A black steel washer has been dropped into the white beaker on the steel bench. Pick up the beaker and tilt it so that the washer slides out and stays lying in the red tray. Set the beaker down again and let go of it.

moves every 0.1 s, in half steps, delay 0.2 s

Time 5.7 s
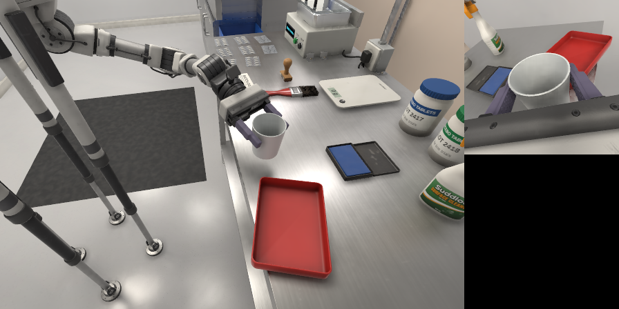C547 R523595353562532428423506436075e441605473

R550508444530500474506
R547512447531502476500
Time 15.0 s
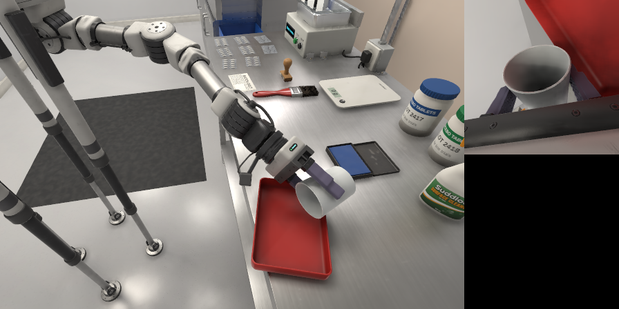C547 R545602318572537442487590542072e449570425

R491502493526514480500
R490500491527514478500
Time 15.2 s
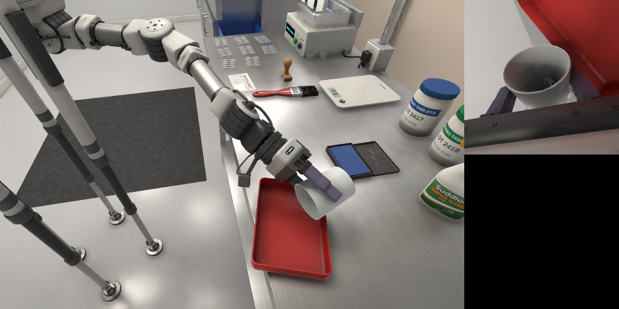C547 R545602318572537442493588547072e449568425

R491500493527514478500
R490502496525512481500
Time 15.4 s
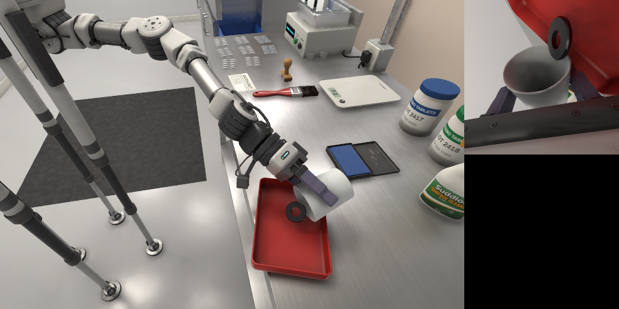C547 R544602317572538442502583556072e449566424

R493500499518510486500
R497500499510506492500
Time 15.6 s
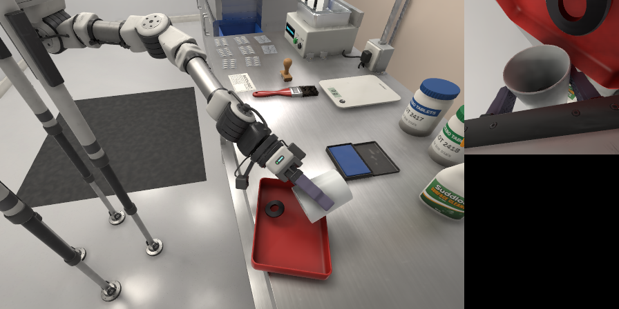C547 R543602316572537442512576564072e448565423

hold
hold
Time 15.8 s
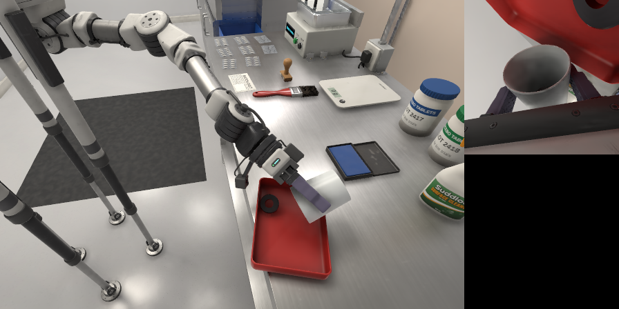C547 R542602316572537442518571568072e448563423

hold
hold
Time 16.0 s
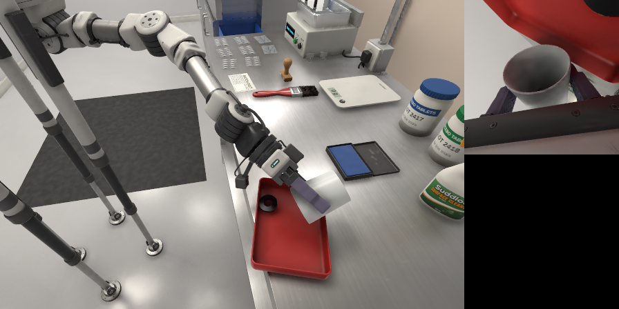C547 R542602316572537442520569569072e448563423

hold
hold
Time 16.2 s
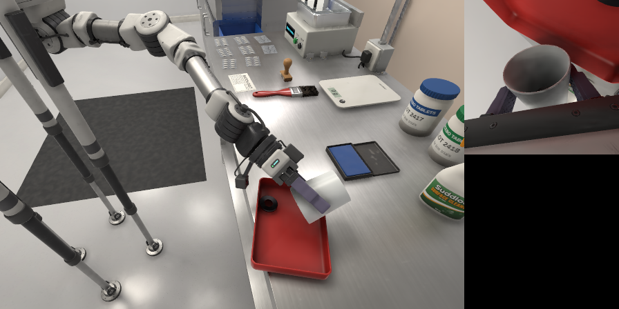C547 R542602316572537442520569569072e448563423

R499496503495496504500
R497492503489492509500
